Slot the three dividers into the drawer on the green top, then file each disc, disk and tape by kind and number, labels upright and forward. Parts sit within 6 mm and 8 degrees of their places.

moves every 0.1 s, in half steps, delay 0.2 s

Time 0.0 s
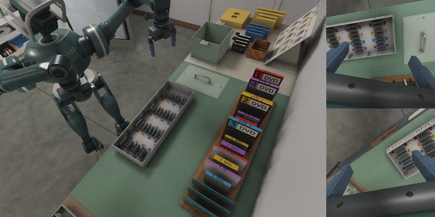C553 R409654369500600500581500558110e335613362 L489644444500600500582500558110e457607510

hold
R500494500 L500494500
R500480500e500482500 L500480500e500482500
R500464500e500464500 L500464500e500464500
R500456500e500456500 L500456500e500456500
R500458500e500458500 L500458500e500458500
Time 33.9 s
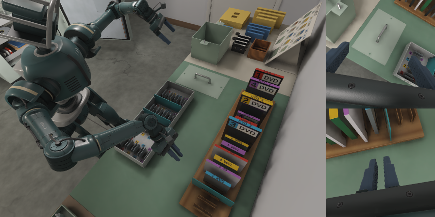C553 R506695326554576465445500416013e413635309 L500653488569571484477500403110e414640547

R523504463
R511500484
hold
R500500502
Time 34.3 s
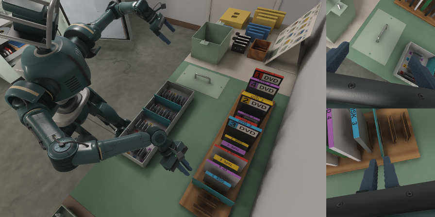C553 R513696313554576465445500416013e414638310 L500653488569571484477500403110e414640547

hold
R502502498
R509514494
R516526489e518508515
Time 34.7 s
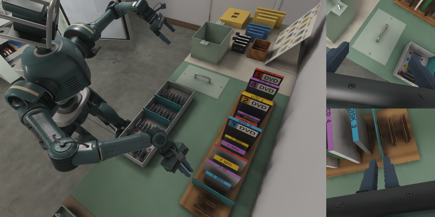C553 R514696313554576465445500416013e414638310 L500653488569571484477500403110e414640547

R523534486e519518518
R525536482e522522522
R525540482e520528524
R525534484
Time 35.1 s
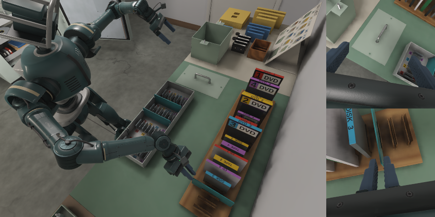C553 R517701310554576465445500416013e417640313 L500653488569571484477500403110e414640547

R521530487
R516520489
R509514494
hold
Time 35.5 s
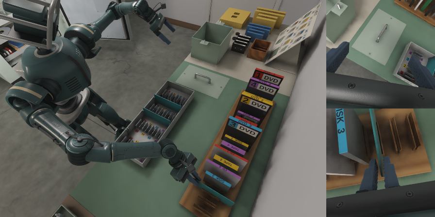C553 R523708307554576465445500416013e421646318 L500653488569571484477500403110e414641547

hold
R498500500500500500487
hold
hold
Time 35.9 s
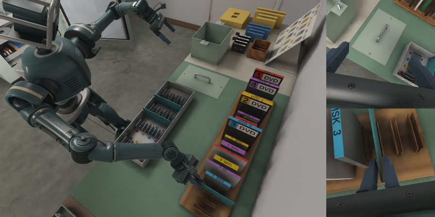C553 R524710306554576465445500416013e422648320 L500653488569571484477500403110e414640547

hold
hold
hold
R495480503
R488460508
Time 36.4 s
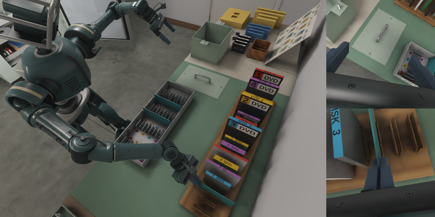C553 R524710306554576465445500416003e422648320 L500653488569571484477500403110e414640547

R472446521
R453448536
R436466552
R426484564502500502500
